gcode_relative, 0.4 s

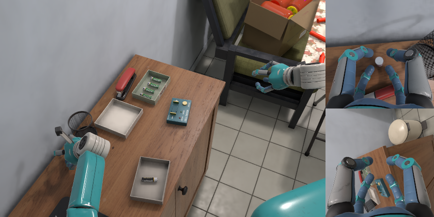R 576 -93 133, 74 22 -64, -64 55 -54, 38, tips 0 -26 123, 26 0 124, 0 26 123, -25 0 124. L 570 610 38, 53 46 -71, 84 -22 49, 37, tips 0 26 123, 25 0 123, 0 -25 123, -25 0 123. Camera -47 456 926, 60 -18 -78, -33 -94 -4

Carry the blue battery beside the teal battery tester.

T1 G91 G1 X0.0 Y0.0 Z0.0 A0.0 B0.0 C0.0 S38.1
T2 G91 G1 X1.3 Y0.7 Z-3.1 A0.0 B0.0 C0.0 S34.7
T2 M100 (thumb) 0.0 -4.4 -0.1
T2 M100 (index) -5.5 0.0 -0.1
T2 M100 (middle) 0.0 5.6 -0.1
T2 M100 (ring) 5.5 0.0 -0.1
